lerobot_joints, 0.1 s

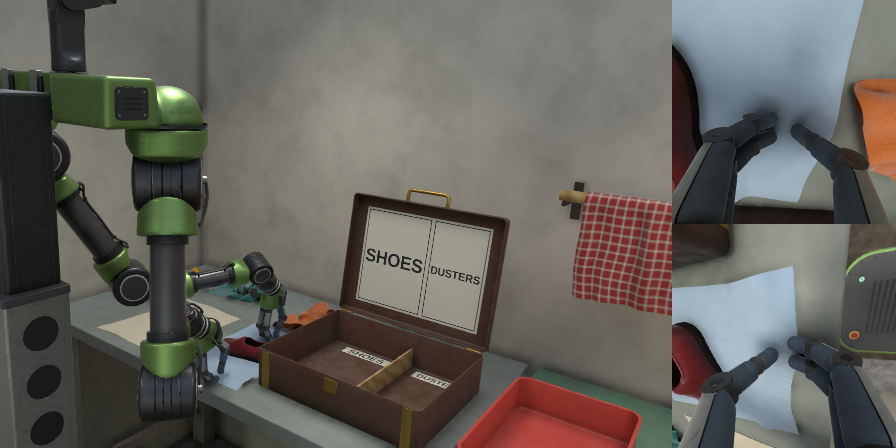R joints -49 -25 121 -47 -61 -120, 359 -53 799, 29 0 -96, -96 1 -29, 10, tips 0 -15 145, 12 12 146, -12 12 146. L joints -25 24 72 -18 -59 -151, 636 -1 797, 0 0 -100, 100 0 0, 13, tips 0 16 145, 12 -15 147, -12 -15 147. Torso joints 608. Base. Camera -603 -1075 1532, 80 56 -23, 58 -81 5
{"right_j1.pos": -49.2, "right_j2.pos": -24.6, "right_j3.pos": 120.7, "right_j4.pos": -46.8, "right_j5.pos": -61.0, "right_j6.pos": -120.1, "right_grip.pos": 8, "right_thumb_x.pos": 0.0, "right_thumb_y.pos": -14.9, "right_thumb_z.pos": 145.1, "right_index_x.pos": 11.5, "right_index_y.pos": 12.0, "right_index_z.pos": 146.1, "right_middle_x.pos": -11.5, "right_middle_y.pos": 11.5, "right_middle_z.pos": 146.1, "left_j1.pos": -24.6, "left_j2.pos": 24.1, "left_j3.pos": 71.8, "left_j4.pos": -18.1, "left_j5.pos": -59.5, "left_j6.pos": -151.1, "left_grip.pos": 11, "left_thumb_x.pos": 0.0, "left_thumb_y.pos": 15.7, "left_thumb_z.pos": 144.9, "left_index_x.pos": 11.5, "left_index_y.pos": -14.7, "left_index_z.pos": 146.6, "left_middle_x.pos": -11.5, "left_middle_y.pos": -14.6, "left_middle_z.pos": 146.6, "t1.pos": 608.3, "forward.pos": 0.0, "left.pos": 0.0, "turn_left.pos": 0.0}

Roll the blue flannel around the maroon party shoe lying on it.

{"right_j1.pos": -49.2, "right_j2.pos": -24.8, "right_j3.pos": 120.3, "right_j4.pos": -46.8, "right_j5.pos": -60.8, "right_j6.pos": -119.9, "right_grip.pos": 16, "right_thumb_x.pos": 0.0, "right_thumb_y.pos": -15.0, "right_thumb_z.pos": 145.1, "right_index_x.pos": 11.5, "right_index_y.pos": 22.0, "right_index_z.pos": 149.1, "right_middle_x.pos": -11.5, "right_middle_y.pos": 22.5, "right_middle_z.pos": 149.1, "left_j1.pos": -24.6, "left_j2.pos": 24.1, "left_j3.pos": 71.4, "left_j4.pos": -18.1, "left_j5.pos": -59.1, "left_j6.pos": -151.1, "left_grip.pos": 11, "left_thumb_x.pos": 0.0, "left_thumb_y.pos": 15.7, "left_thumb_z.pos": 145.9, "left_index_x.pos": 11.5, "left_index_y.pos": -13.6, "left_index_z.pos": 146.6, "left_middle_x.pos": -11.5, "left_middle_y.pos": -14.2, "left_middle_z.pos": 147.0, "t1.pos": 607.8, "forward.pos": 0.0, "left.pos": 0.0, "turn_left.pos": 0.0}
